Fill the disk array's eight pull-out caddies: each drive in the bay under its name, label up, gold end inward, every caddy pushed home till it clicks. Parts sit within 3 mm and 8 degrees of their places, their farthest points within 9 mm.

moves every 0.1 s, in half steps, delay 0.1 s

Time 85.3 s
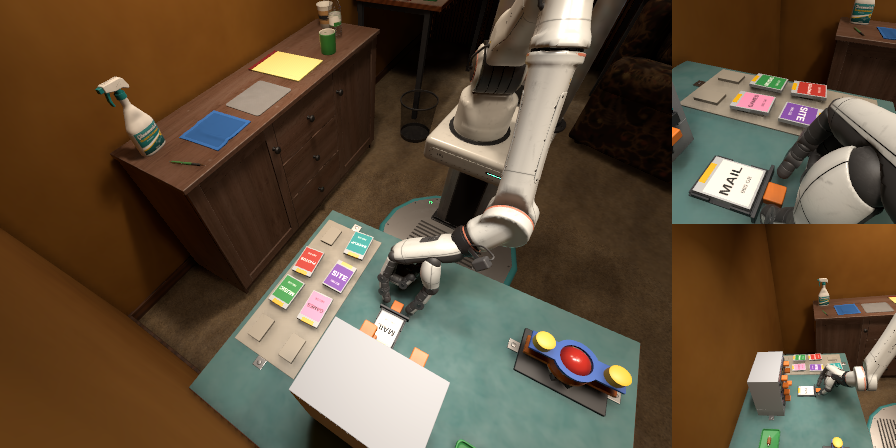C552 R525677330473587458415500553020t521537676i522595678m509562605r486557594l470556584e585536398

hold
hold
R501500503t500503500i500498500
Rt500505500i500496500
Ri500496500
Rt500504500i500495500
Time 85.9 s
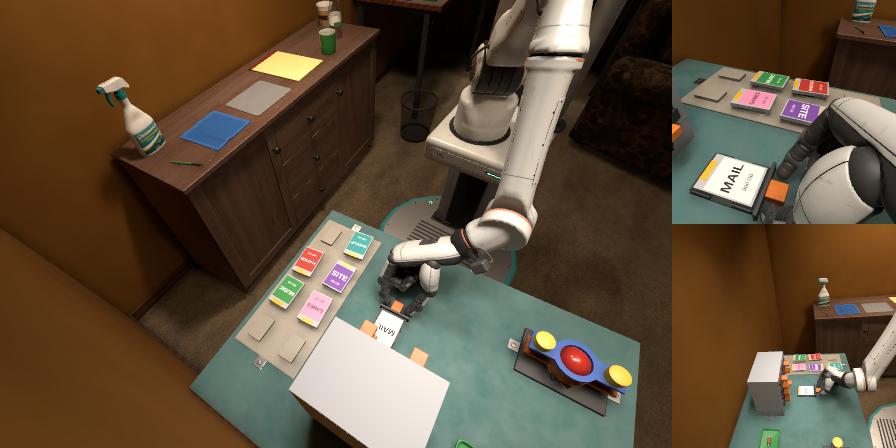C552 R525678330473586457415500553016t522540676i522593678m509562605r486557594l470556584e585537397

Rt499504500i500495500
Rt499504500i500495500
Rt499504500i500495500
Rt499504500i500495500
Rt499501500i500499500
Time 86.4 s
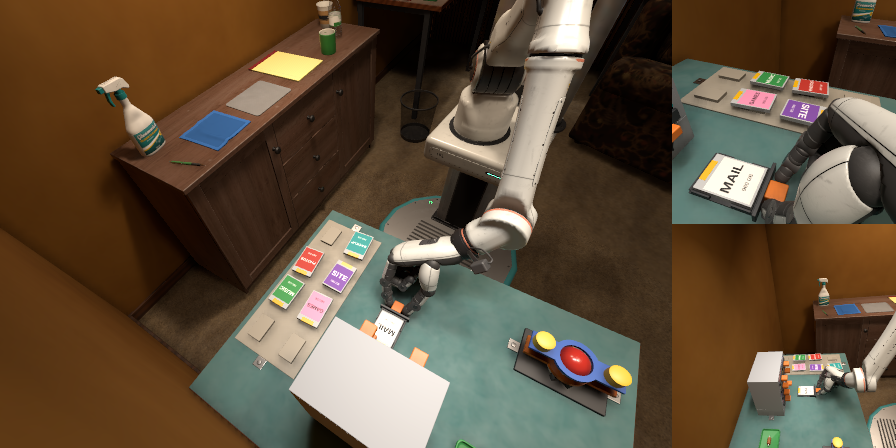C552 R525678330473586457415500553009t522543677i522586679m509562605r486557594l470556584e585537397

Rt500510497i501491497m500500498r500500498l501500499
Rt501519494i503482494m500499495r500500496l501500496
Rt501525491i504476491r500500496
R499496502t501521493i504480493m500500495r500500496l501501496
R499486502497500501500t500514496i502486496m500500495r500500496l501501496
R498470504494498504500t500511498i501489497r500501496
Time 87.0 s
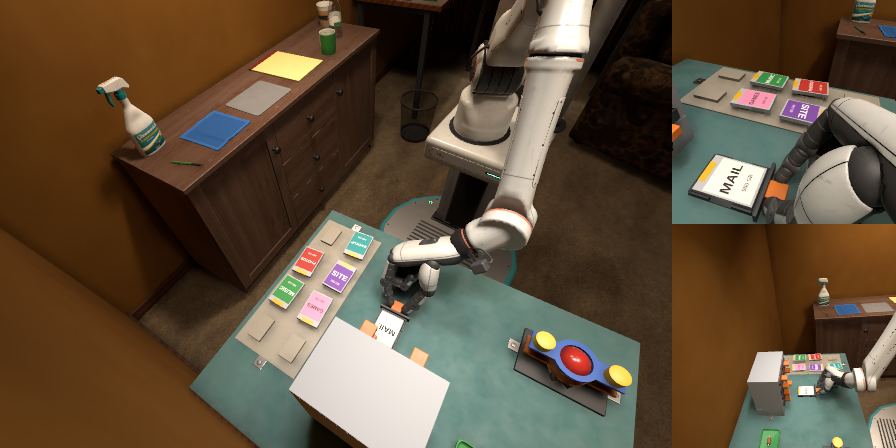C552 R525678330473586457415500553006t522546676i523585678m509561600r486557589l470556580e585537397

R493452505493492505500m500500496r500501496l500501497
R486438506491486505500m500500496r500501496l500501497
R476428508491478505500t502513496i502488496m500500496r500501496l500501497
R471426508492474503500t502515495i502485495m500500496r500501496l500501497
R472436497495476502500t502518495i503483494m500501496r499501497
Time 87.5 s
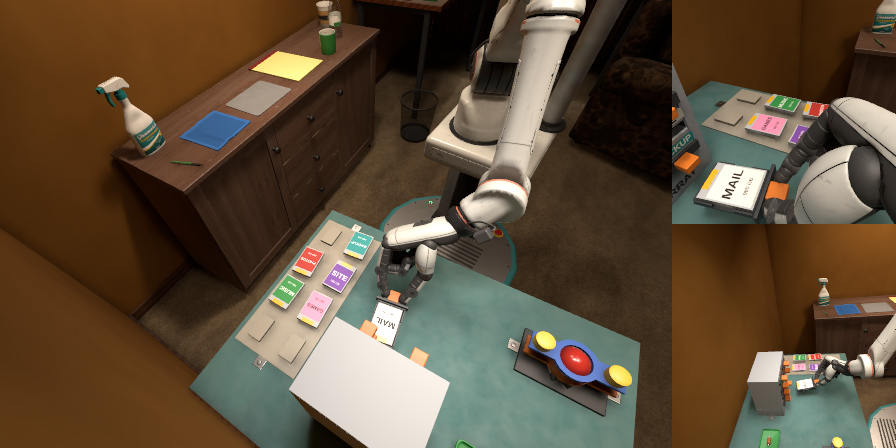C552 R520661330478582447408501539007t521545676i522585678m509562593r486558582l469558574e585527413

R475450483496484503500t502520494i503480493r499502498l500501498
R481466475497492501500t503522493i504478492m500502498
R489482477t503525492i504476491r500502499
R495492487499500502500r500502499
hold
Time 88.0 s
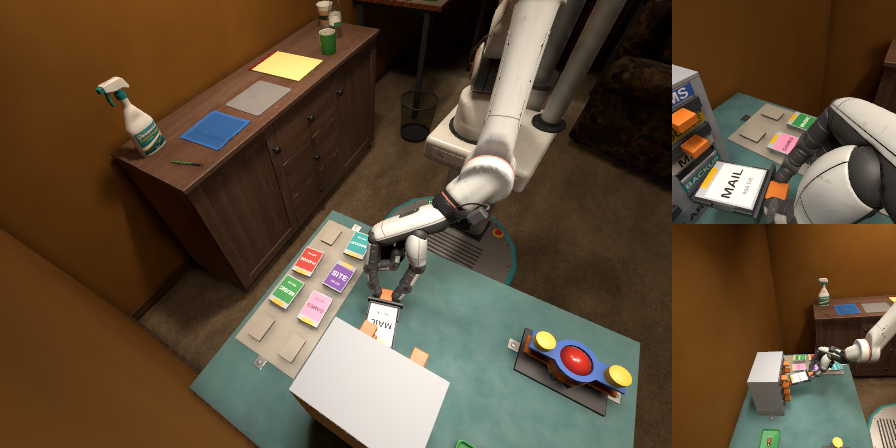C552 R516653325482581444405500532007t521546676i522585678m509564589r486560580l469559572e584525417

hold
hold
R492498489496502500500
R486498480493504501500
R485498481493508501500
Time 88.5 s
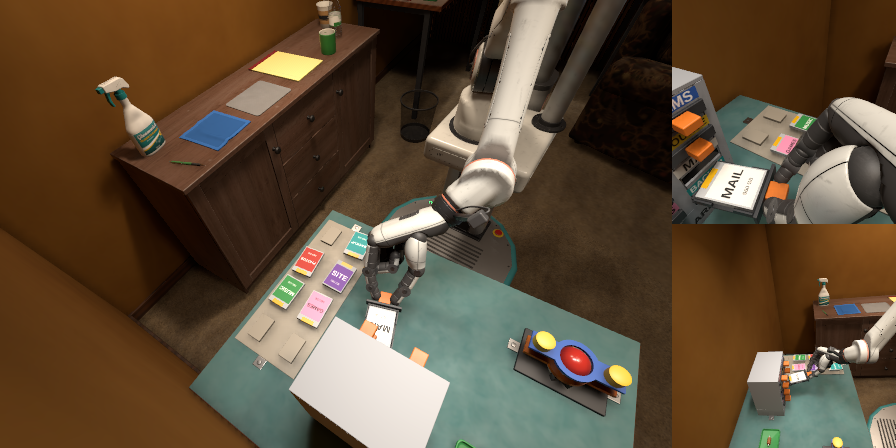C552 R515653322480579443406501533007t521546676i522585678m509564589r486561579l469559572e583526415

R490498488497514501500
R495496491499518502500
R499498488500520500500
R503498481500520500500
R503498470500518500500
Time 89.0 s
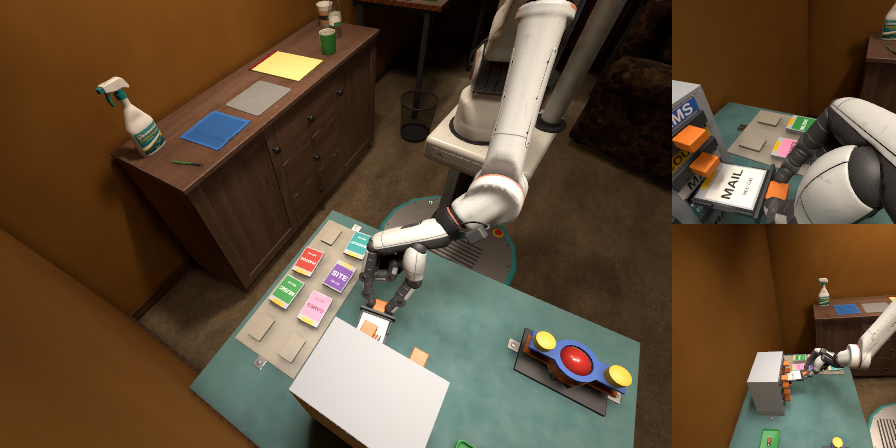C552 R513653319472579445411501546007t521546676i522585678m509564589r486561579l469559572e583529410

R499498457500518500500
R493498447500516500500
R479498443t505524492
R469498445497502501500
R470498456497500501500
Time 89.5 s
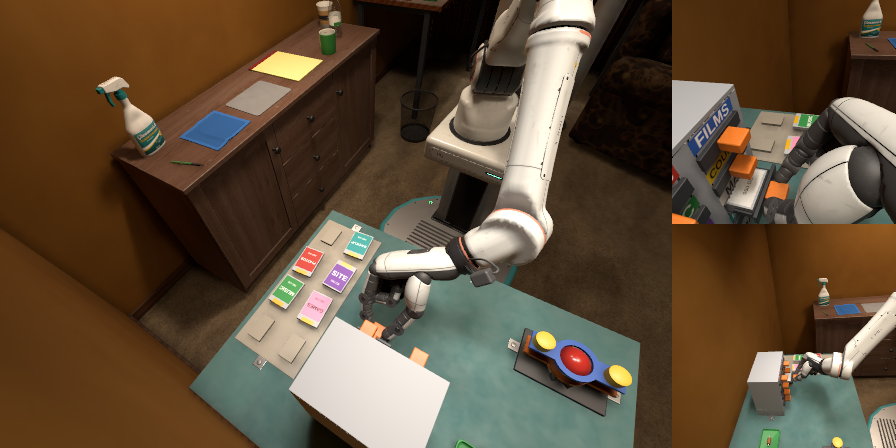C552 R510654306465579450418500557007t522546676i522585678m509564589r486561579l469559572e583536399

R477498469
R483496480
R486496484
R488496483
R486496480t503524492
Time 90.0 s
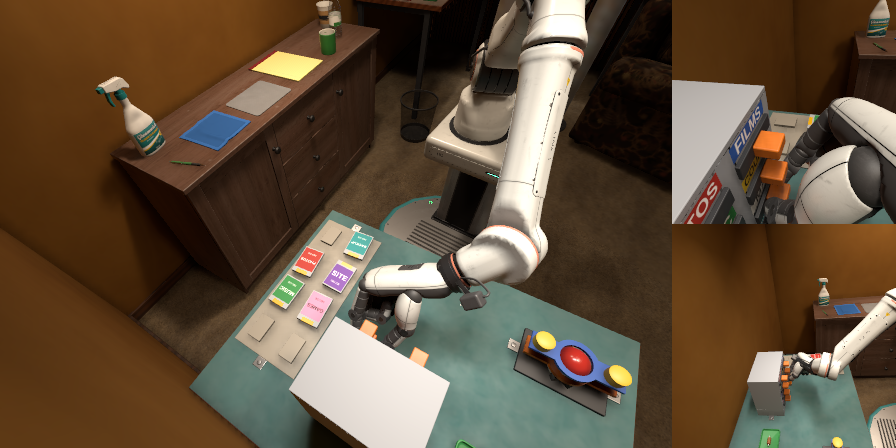C552 R505654299465579450418500557007t520547676i522585678m509564589r486561579l469559572e580541394

hold
hold
R495498493
R500498500497498501500t503518495i503481494
R499498502t501506498i501493498
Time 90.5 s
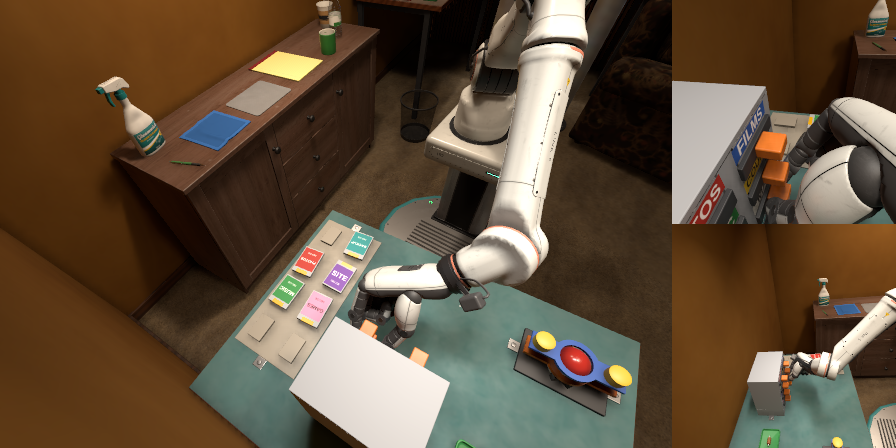C552 R505654299465579450418501558007t519547676i522585678m509564589r486561579l469559572e580541394

Rt500499500i500501500
Rt500499500i500501500
Rt500499500i500502500
Rt500498500i500502500
Rt500494500i499507500m500499502r500499502l500499502
Rt501492500i499508499m500501505
R499498502t502494501i499509500m500498509r500497508l501497507
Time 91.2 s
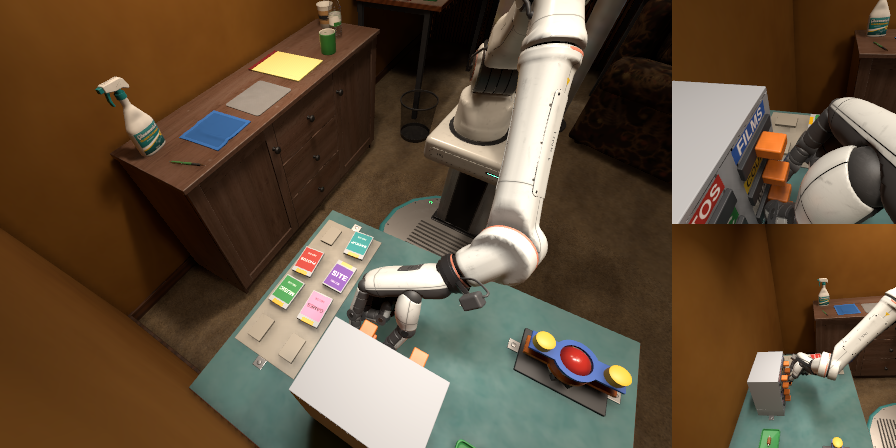C552 R505654299466579449418501557014t518541676i522590678m510563590r486560580l469559573e580541394

Rt504496501i500506500m499499505r500498506l501498504
Rt504494501m499498509r500496506l501498508
R506498510t504494501i500499500m499500508r500498505
R513498520t505494501m500500507l501499506
R516506526503500499500t502498500r500500503
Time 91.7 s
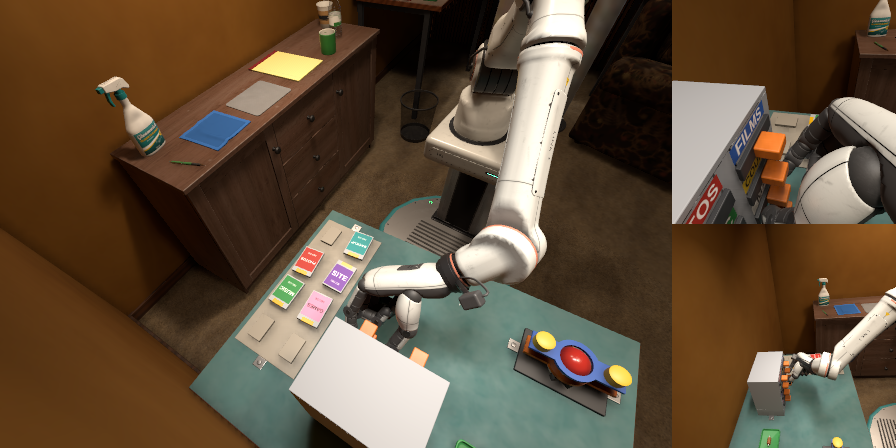C552 R506654300466579449418501557023t521535677i521598678m509561602r486556589l469556582e580541394

R515516528506498496500t499503500r500501502
R509532518510496494500m500500501r500501502
R501542507513496491500r500501502
R496542503513496491500
R497526501509496495500
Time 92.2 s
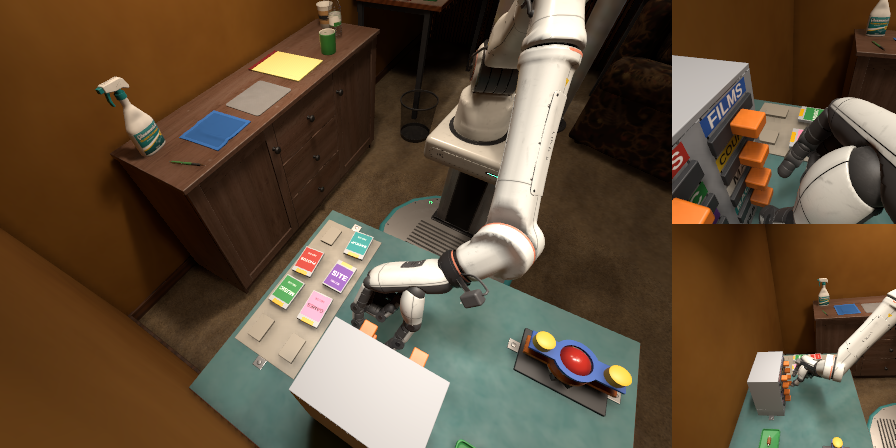C552 R509662304471585455416500555022t522536677i521597678m509561605r486557593l470555585e580542393

hold
R501500503
hold
R501498503501500498500
hold
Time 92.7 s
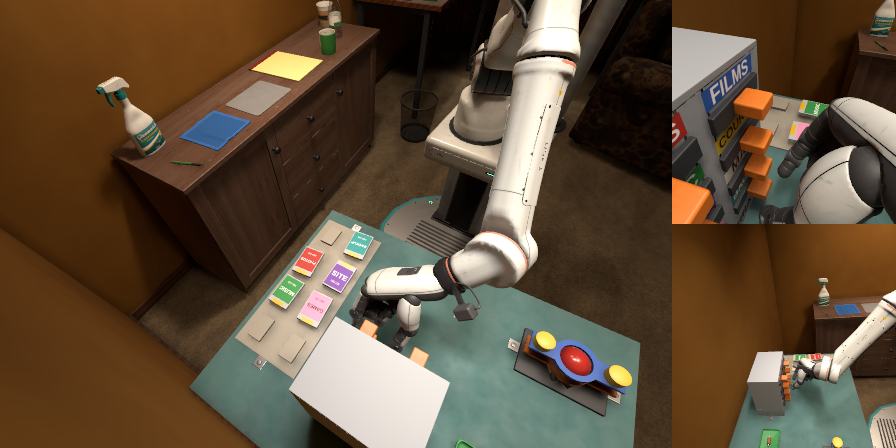C552 R509664305473586457416500554021t522536677i521597678m509561605r486557594l470555585e579543392

R499498502
R497500501
R492498494
R487498485
R486498480
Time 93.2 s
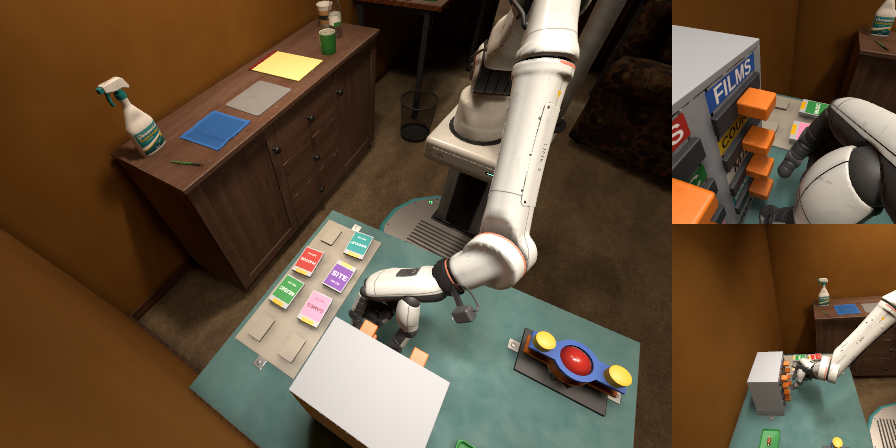C552 R508665304473587458416500554021t522536677i521597678m509561605r486557594l470555585e579543392

R485498481
R490498488499500502500
hold
hold
Rt500504500i500497500
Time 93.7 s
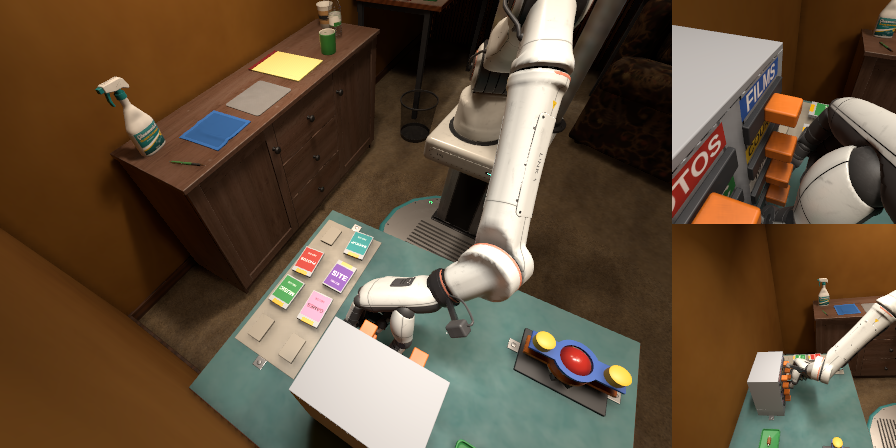C552 R505665299473586458416500554021t522536677i521597678m509561605r486557594l470555585e578546389

Rt500506500i500495500
Rt500506500
Rt500505500i500495500
Rt499505500i500495500
Rt499505500i500495500
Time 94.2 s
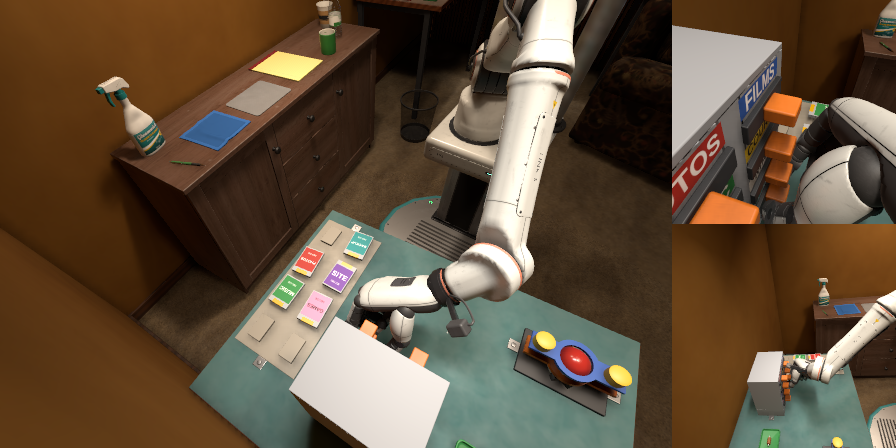C552 R505665299473586457416500554013t522543677i522592678m509561605r486557594l470555585e578546389

Rt499501500i500495500
Rt500500499i501495500
Rt501510497i501492498l500500499
Rt503530490i504475490m500500496r500501497l500501497
Rt505546480i507460480r500500496l501501496
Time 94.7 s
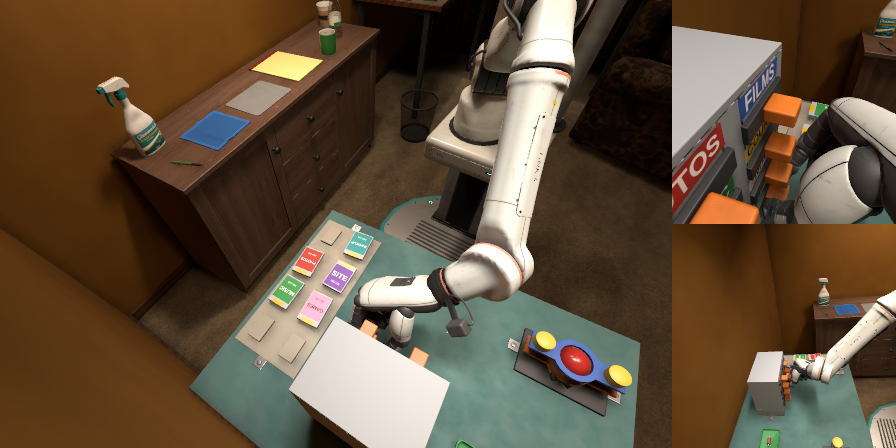C552 R505665299473586457416500554006t522546677i522586678m509562605r486557593l470555584e578546389

Rt506550477i509455477m500500495r500500496l501501496
R500496504m500500495r500500496l501501496
R505494513r500500496
R514494527m500500496r500500496l501501497
R525494544m500500496r499501496l500501497
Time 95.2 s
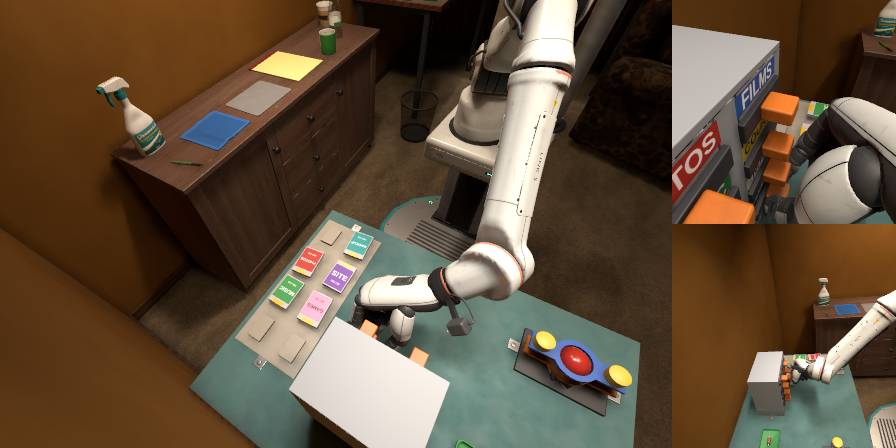C552 R506665301473586458416500554005t521548676i523585678m509562598r486557587l470557578e578546390

R533498554
R542500568m500500496r499501496l500501497
R548500579m500500496r500501496l500501497
R549502582
R546510574m500501497r500502498l500501498
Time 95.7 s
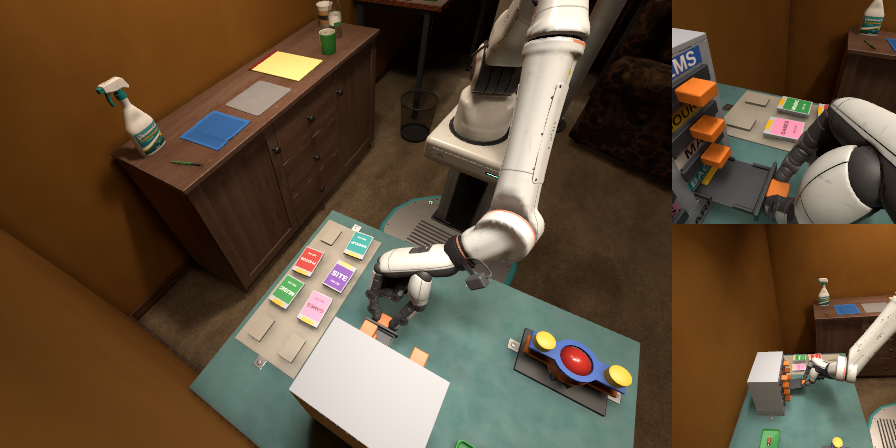C552 R518664320472586457416500554005t521548676i523585678m509562591r486559581l469559573e584535401

R537526561
R524542541
R514548522m500501499r499502499
R507546512
R501534507
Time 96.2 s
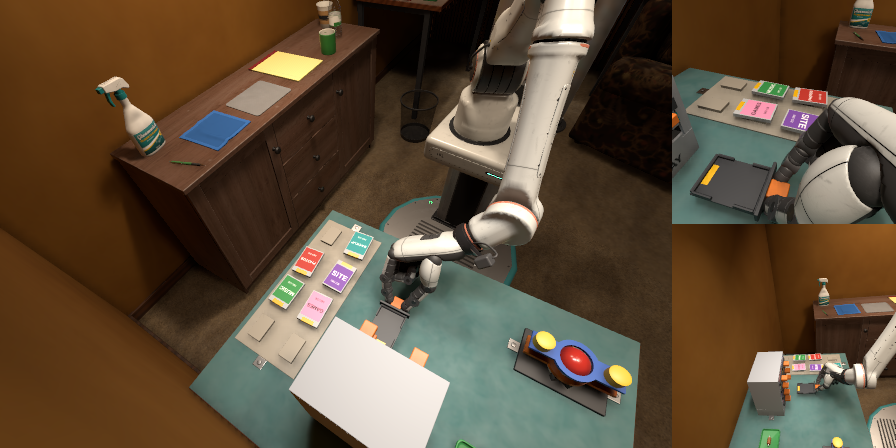C552 R525674329472586457416500554006t521548676i523585678m509564589r486561579l469560572e586535400

R500522504
R501510503
R501502503
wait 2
Rt503526491i504476491
Rt499500500i500499500
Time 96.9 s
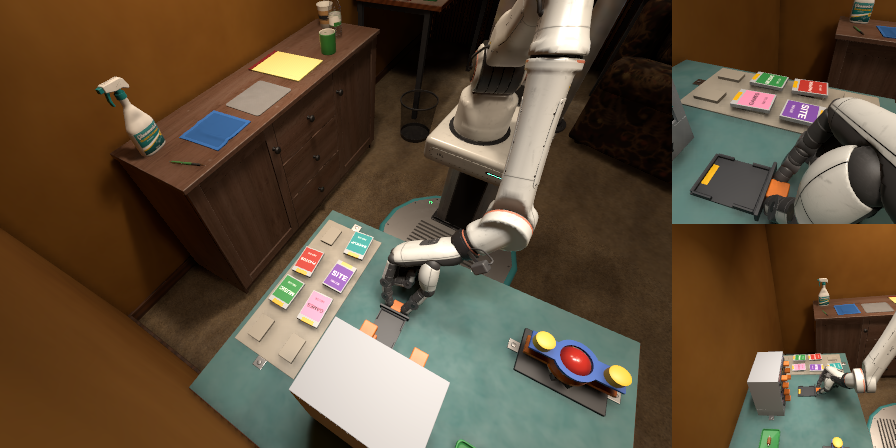C552 R525678330473586457416500554006t521548676i523586678m509564589r485561579l469560572e585537397

R499500502t500499500i500501500
Rt500498500i500501500
Rt500498500i500501499
Rt500497500i500501499
Rt500490500i499507499m500498506r500498505l501498504
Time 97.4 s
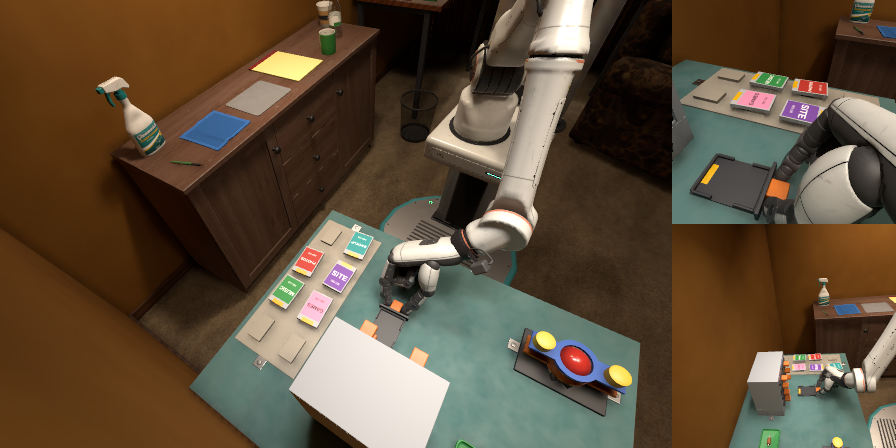C552 R525678330473586457416500554010t522546676i522589678m509564589r485561579l469560572e585537397

Rt500489500i499508500m500499506l500498504
Rt499490500i499505500m499498511r500497510l501497508
Rt499493501i500500501m499500506r500499506l500499505
R499490502t499488500i500505500m499501506r500500505l500500504
R501476503t499482500i500511500m500500503r500500503l501500502
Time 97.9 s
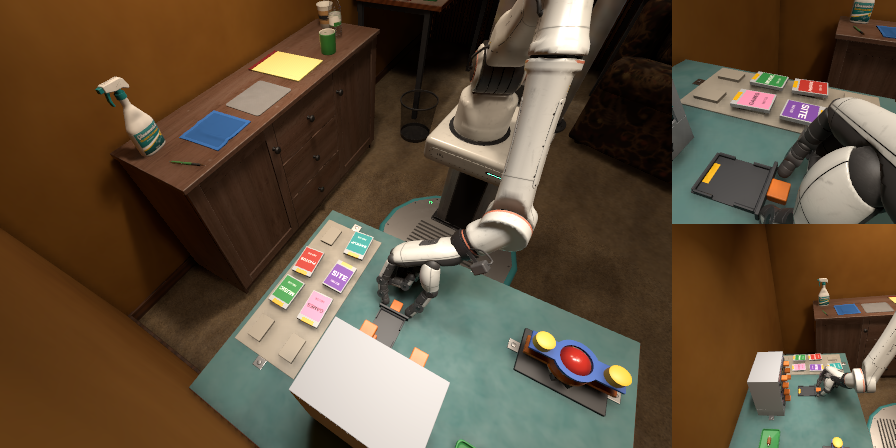C552 R525678330473586457416500554022t522536676i522597678m509562599r486558589l469556580e585538397

R498464508t500487500i500512500m500500503r500500503l501500502
R494458517503500499500t500496500m500500503l501500502
R485464535506498496500t500503500m500500503r500499502l500500502
R474480558507496495500r500499502
R463492580510496494500l501499501
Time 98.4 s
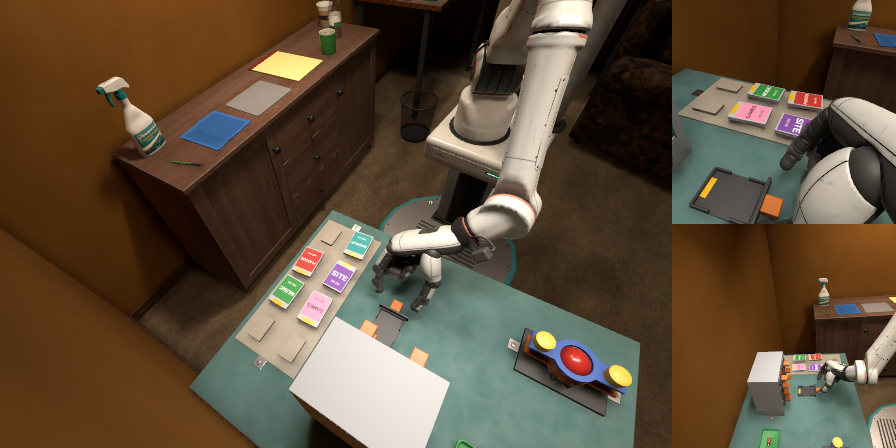C552 R523670335475588460415500553042t521523676i522609678m509562604r486558593l469557583e585531407

R457496592512496493500m500500501l501499501
R455494596515494492500
R457494597515494492500
R459496593514496494500
R457496592514496494500
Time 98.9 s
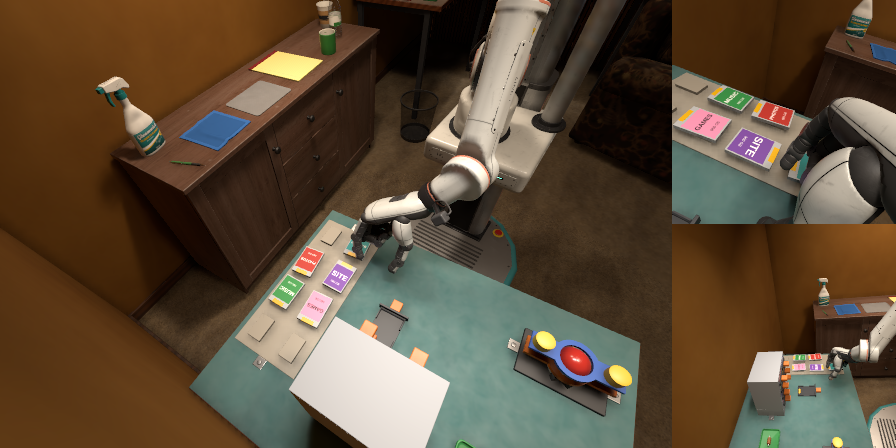C552 R512669360484594469412501548041t521524676i522609678m509562606r486557594l470556584e580524421

R465496576513496495500
R476496553510498498500
R488498530
R495498511
hold
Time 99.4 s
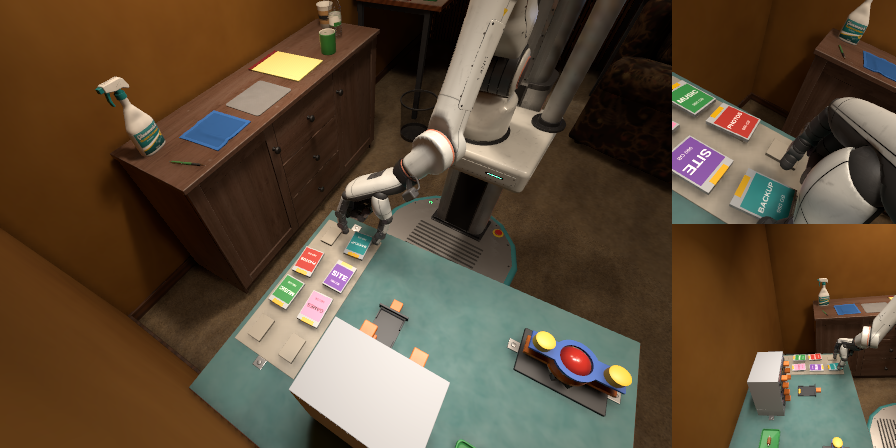C552 R505669375488596476411500545041t521524676i522609678m509562606r486557594l470556584e579522427

hold
hold
hold
R499506497
R496516494501500498500
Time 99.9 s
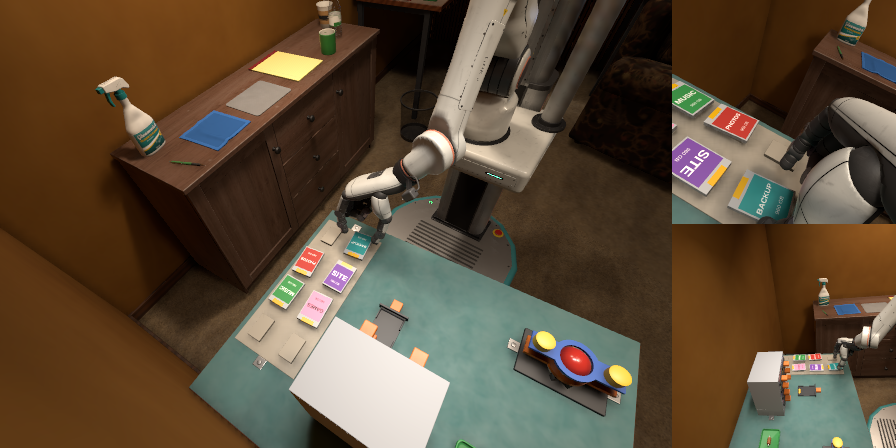C552 R505669375487596477411500546041t521524676i522609678m509562606r486557594l470556584e579523426

R495526491
R495530491
R500528496
R501520498
R500510500
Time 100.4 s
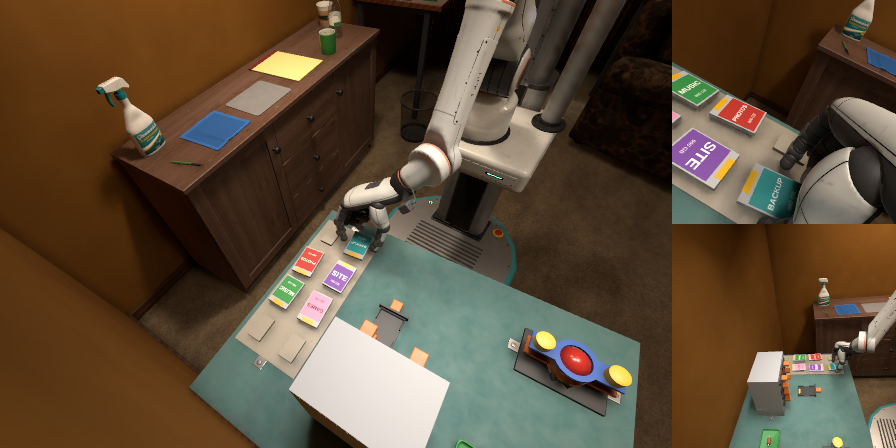C552 R505675373489597477411500546041t521524676i522609678m509562606r486557594l470556584e575526421

hold
hold
Rt500503501i499497500
Rt500505501i499495500
Rt500505500i499495500
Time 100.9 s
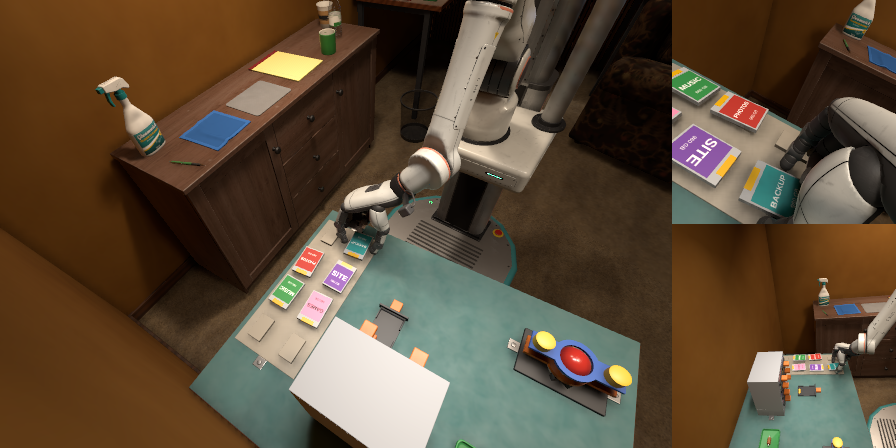C552 R504677373488597477411500546037t521526677i521607678m509562606r486557594l470556584e574526419

Rt500506500i500494500
Rt500506500i500494500
Rt500505500i500494500
Rt500503499i500495499
Rt501510498i502488498m500500496r500500497l500500498
Rt501517496i502482496m500499495r500500496l501501496
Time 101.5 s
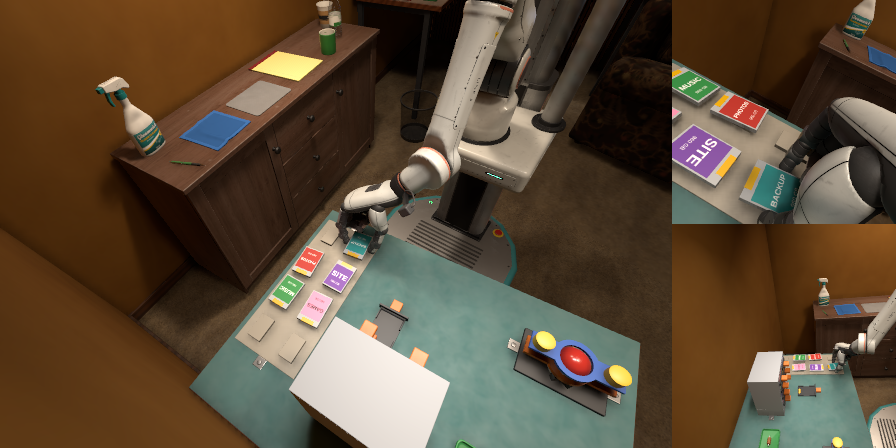C552 R504677373488597477411500546030t521530677i521602678m509562605r486557594l470556584e574526419

Rt502520496i502481496r500500496
R501496503t502521496i502480496m500500495r500500496l501501496
R502482501m500500495r500500496l501501497
R501468498r500501496l501501497
R505464485i502480495m500500496r500501496l500501497
